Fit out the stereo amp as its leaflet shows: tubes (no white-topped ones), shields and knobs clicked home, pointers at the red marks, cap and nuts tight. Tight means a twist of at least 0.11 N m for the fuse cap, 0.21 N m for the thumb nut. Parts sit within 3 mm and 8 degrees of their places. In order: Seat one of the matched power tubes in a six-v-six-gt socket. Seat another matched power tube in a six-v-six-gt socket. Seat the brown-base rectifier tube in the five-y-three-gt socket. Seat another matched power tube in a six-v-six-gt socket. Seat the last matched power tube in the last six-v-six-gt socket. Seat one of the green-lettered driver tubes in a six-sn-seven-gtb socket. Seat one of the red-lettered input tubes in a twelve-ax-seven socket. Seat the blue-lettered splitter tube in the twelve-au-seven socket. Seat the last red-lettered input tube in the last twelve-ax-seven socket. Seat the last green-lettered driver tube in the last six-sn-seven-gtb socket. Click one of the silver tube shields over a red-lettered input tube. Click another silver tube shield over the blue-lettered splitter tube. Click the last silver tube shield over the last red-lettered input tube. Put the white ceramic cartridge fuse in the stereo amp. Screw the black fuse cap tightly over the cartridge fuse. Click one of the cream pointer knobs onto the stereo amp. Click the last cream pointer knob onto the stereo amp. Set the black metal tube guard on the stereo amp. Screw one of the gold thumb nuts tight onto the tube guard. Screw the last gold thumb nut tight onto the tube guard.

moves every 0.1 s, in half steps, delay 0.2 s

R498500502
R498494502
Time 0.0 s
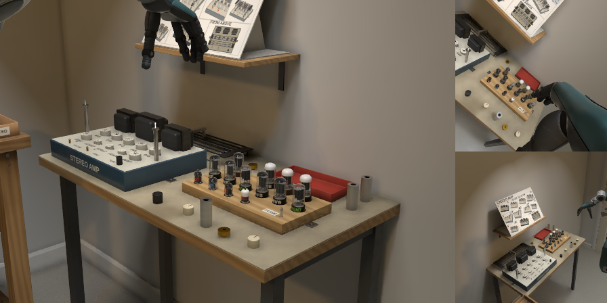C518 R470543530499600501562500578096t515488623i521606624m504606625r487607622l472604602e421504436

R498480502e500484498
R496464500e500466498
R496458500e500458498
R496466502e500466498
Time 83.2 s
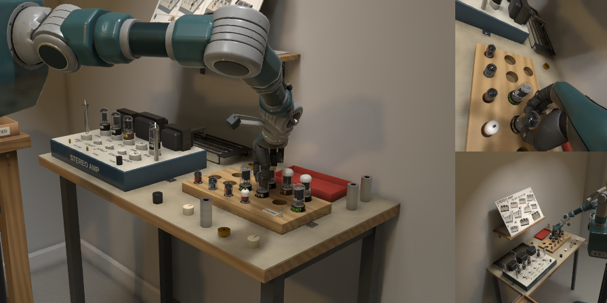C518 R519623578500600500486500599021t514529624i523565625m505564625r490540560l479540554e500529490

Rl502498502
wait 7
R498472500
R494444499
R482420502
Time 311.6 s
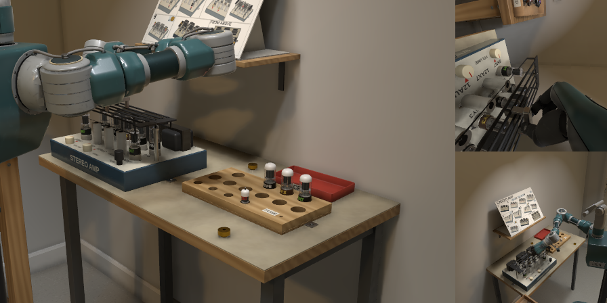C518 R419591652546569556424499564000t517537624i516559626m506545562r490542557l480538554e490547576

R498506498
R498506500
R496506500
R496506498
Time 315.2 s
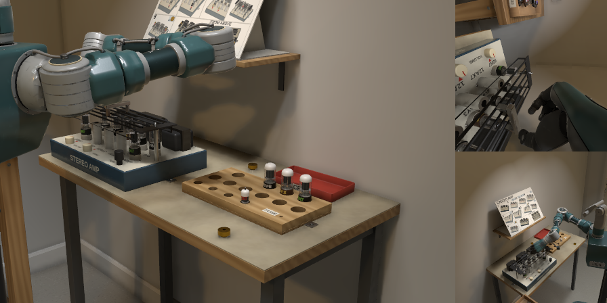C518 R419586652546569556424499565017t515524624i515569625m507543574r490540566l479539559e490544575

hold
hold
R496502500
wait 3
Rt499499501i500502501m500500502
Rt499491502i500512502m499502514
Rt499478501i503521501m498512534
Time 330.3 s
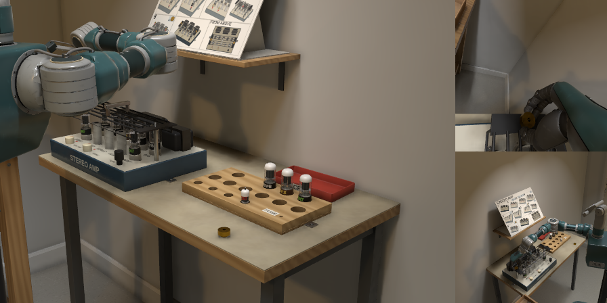C518 R391597687499600502477498597020t515530624i524565625m506563625r491540559l480538554e456550603

R498504498498486500500t500499500i500501500m500501500
R498502496t499499500i500501500
R501502484t500498500i500502500m500502500e513494493
R508500475
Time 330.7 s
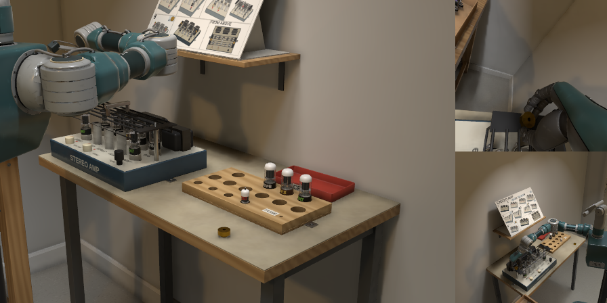C518 R391597687500600500469499595022t515529624i524567625m506564625r491540559l480538554e456551603

R526500480t500499500
R543502496i499494499
R539502517i497489499m500495499
R523502532i497486498m500499500
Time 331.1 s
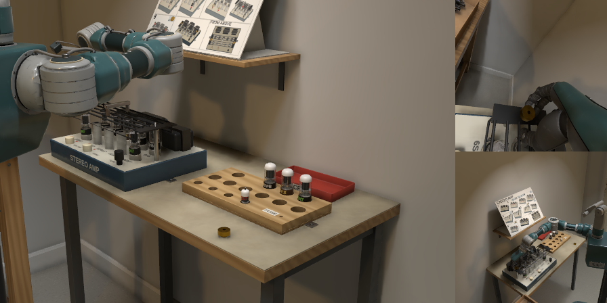C518 R394597685499600501469499595031t515527624i526579626m506568625r491540559l480538554e460550601

R493500536i499494499m500501500r500500501
R467500529t500499500i500499500m500502500r500500502l500500501
R431498504500500498500i501501501l500500502
R412498478i501502501r500500502l500501504e456486516
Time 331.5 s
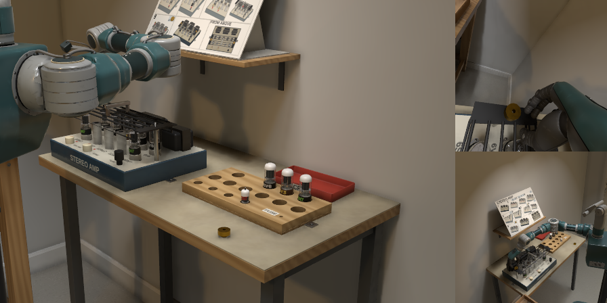C518 R397598691499600500469500595024t515527624i523565624m506566625r491540559l480538554e458552602

R427498460r500500502
R452498452t514506501r499500502
R497500462t507506500r499500502l500500501
R531500470t501502500r500500502l500500501
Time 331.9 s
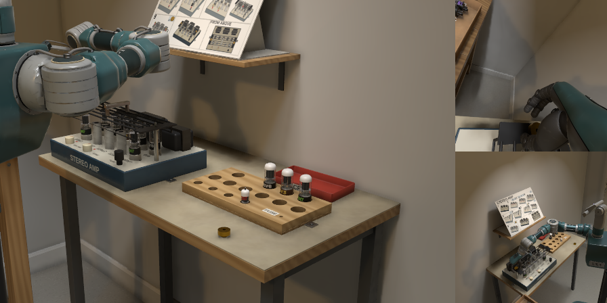C518 R383597687500600500469500595029t513523624i524567625m506567625r491540562l479539558e451550605

R567500494t499500500r500500502l500500501
R587500517r500500502
R581504537m498491498
R547504538t499500500i497493499m498488497r500501501
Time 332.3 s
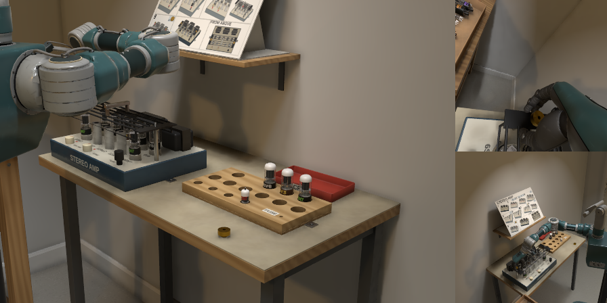C518 R389597683500600501468499595033t516526624i524568626m508579628r490540565l479539559e458550602

R501500532i498493499m500498500
R466500527i499498499e454500522
R429498504e452490520
R410498478i500501500m500501500
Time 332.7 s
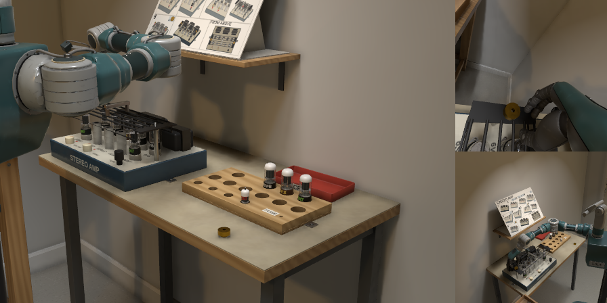C518 R399597690500600500469500595026t515526624i524567626m506566625r490540566l479539559e458552602

R429498460
R456498456t512507501
R499500462t505505500
R531500470t501501500
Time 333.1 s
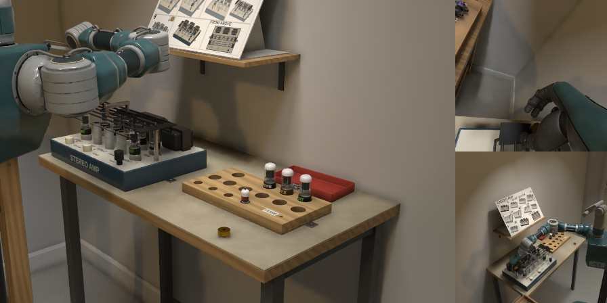C518 R383597686500600500469500595029t513524625i523567625m506568625r490540566l479539559e451550605

R567500494
R587500517e542502479
R579504537m498491498
R549502538i498493499m498487497
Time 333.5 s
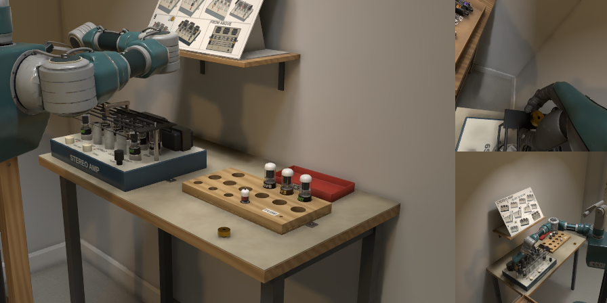C518 R389597683499600501468499595033t516526625i524568625m509579628r490540566l479539559e458550602

R501500532i499493499m500497499
R468502527i500499500m500501500
R429500504
R409498480
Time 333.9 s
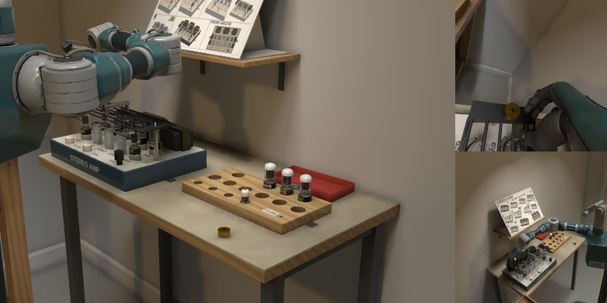C518 R398598691500600500469500595026t515526625i524567625m506566625r490540566l479539559e458551602

R425498460
R454498454t514506500
R497500462t507506499e529488486
R531500470t501502500
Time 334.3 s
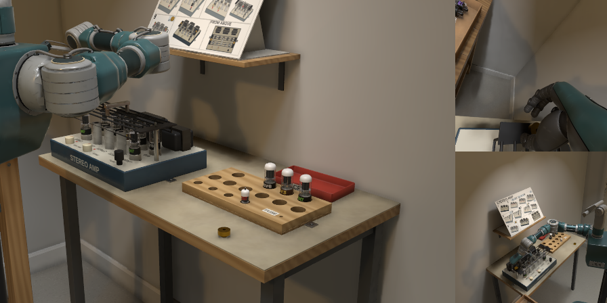C518 R383597686500600500469500595030t513523625i524567625m506568625r490540566l479539559e451550605

R567498494t499500500
R587500517m500499500
R579502537m498491498
R547504538t499500500m498487497
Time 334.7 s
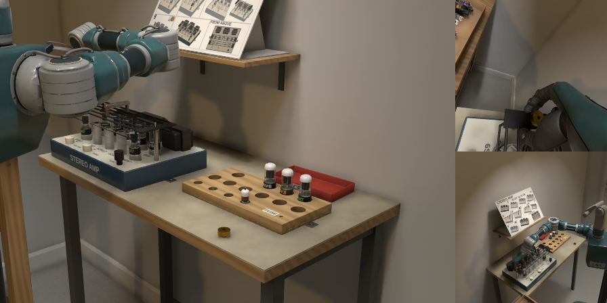C518 R390597683500600501468499595033t516526624i524568626m508579628r490540566l479539559e458549602

R501500532i498493499m500497499
R468500527i500498500m500501500
R429498504
R409498480i500501500e456486516
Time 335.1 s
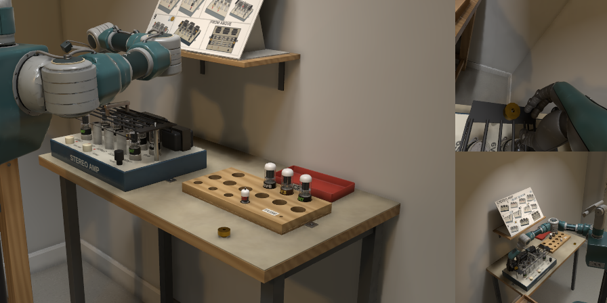C518 R399598690500600500469500595026t515526624i524568625m506566625r490540566l479539559e458551602

R427500460
R456498454t513508500
R499500462
R532498473t501501500
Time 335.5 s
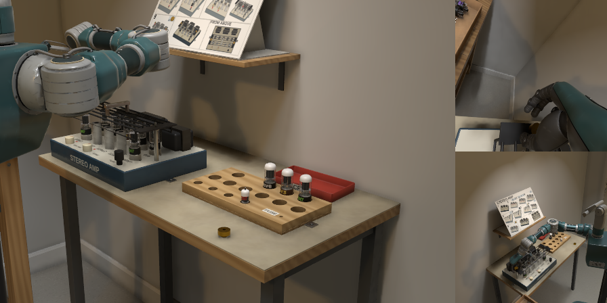C518 R384597688500600500469500595031t511521625i524567625m506568625r490540566l479539559e451549605

R565500493
R587500517
R579502537t499500500m498490498
R549504538i498493499m498487497
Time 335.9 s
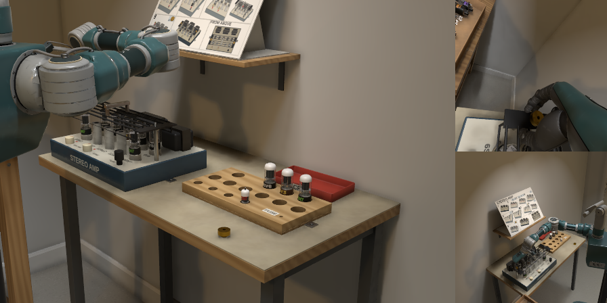C518 R387597682499600501468499595031t516526624i523568625m508576627r490540566l479539559e458549602

R499500532i499494499m500497499e466504517
R466500527m500501500e456498518
R429498504i500499500e454494518
R412498478i500501500e456494518
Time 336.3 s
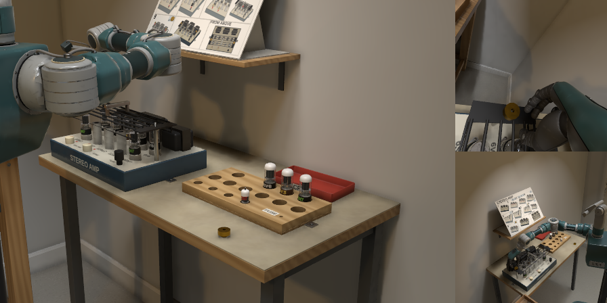C518 R397597691500600500469500595026t515526624i523567625m506566625r490540566l479539559e458551602

R427500460i500501500e481490506
R454498456t512507500
R499500462
R533500471t501501500
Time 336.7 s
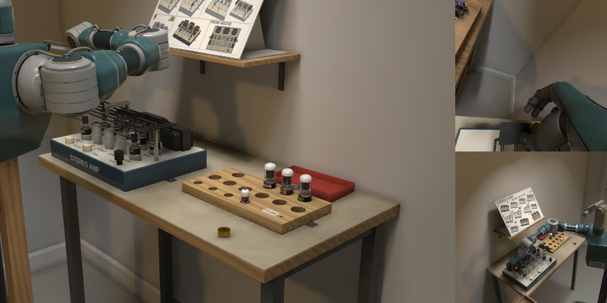C518 R383597686500600500469500595029t513524625i524568625m506567625r490540566l479539559e451549605

R567500494
R587500517t499500500
R579504537m498491498
R547504538i498493499m498488497
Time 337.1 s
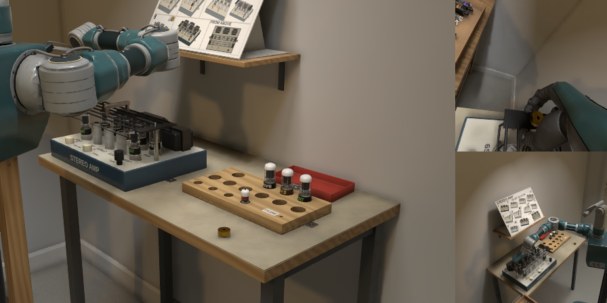C518 R390597683500600501468499595033t516526624i524569625m508579627r490540566l479539559e458549602

R499500532i499494499m500497500
R466500527m500500501
R431498504e454492518
R412498478m500501500e456486518
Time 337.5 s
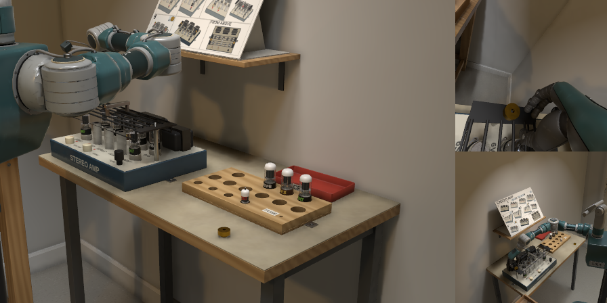C518 R397598691500600500469500595026t515526624i524567625m506566625r490540566l479539559e458551602

R427500460e481490506
R454498456t512507500i500501500
R499500462t505505500
R525498468t501501500
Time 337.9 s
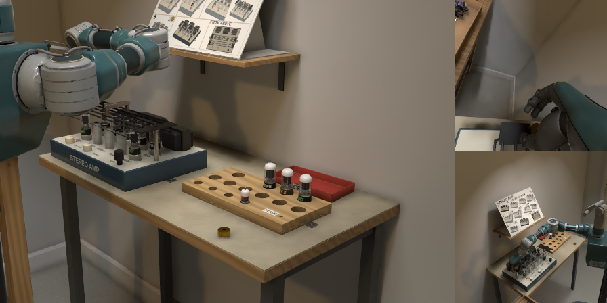C518 R383597686500600500469500595029t514524624i524567625m506567625r490540566l479539559e451549605

R522500480t499500500
hold
R502500498
Rm499495498
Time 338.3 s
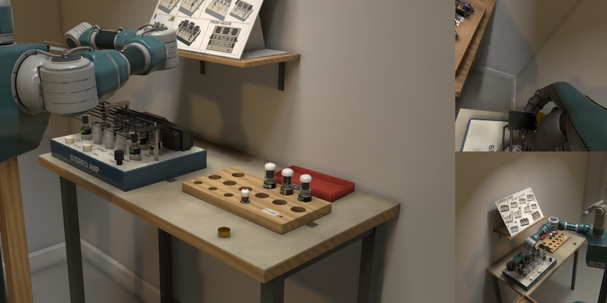C518 R385597681500600500469500595029t516526624i524568625m507571626r490540566l479539559e457548602

R510500501
R547500512m499494498
R586500525
R585502537m498489497
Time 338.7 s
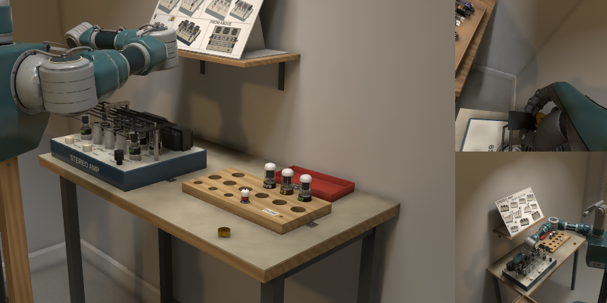C518 R386597682500600500468500595029t515526624i524568625m507571626r490540566l479539559e457548602

R549504536i498493499m498486496e492502503
R497500534m500499500e464498517
R464498527m500503501e454504522
R429500504m501504502e452502522
